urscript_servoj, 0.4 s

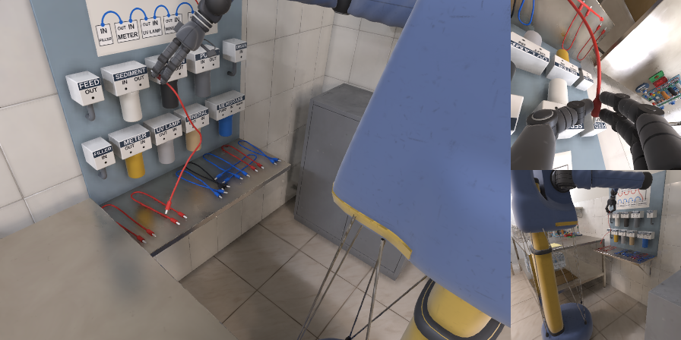R joints 87 25 -79 106 -60 -9 36, 783 182 1279, 26 60 -75, -70 66 29, 8, tips 0 -15 176, 15 15 177, -15 16 178. Torso joints 898. Base. Camera -125 678 1644, 58 -58 -57, -69 -73 4
servoj([1.5119, 0.4390, -1.3770, 1.8528, -1.0474, -0.1653, 0.6311])
rq_move(242)
set_thumb([0.000, -0.015, 0.176])
set_index([0.015, 0.015, 0.177])
set_middle([-0.015, 0.016, 0.178])
set_torso([0.898])
set_base([0.000, 0.000, 0.0000])

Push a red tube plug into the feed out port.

servoj([1.5727, 0.1632, -1.4465, 1.5611, -1.1975, -0.1181, 0.9799])
rq_move(255)
set_thumb([0.000, -0.006, 0.172])
set_index([0.015, 0.008, 0.175])
set_middle([-0.015, 0.008, 0.175])
set_base([0.000, 0.000, 0.0005])
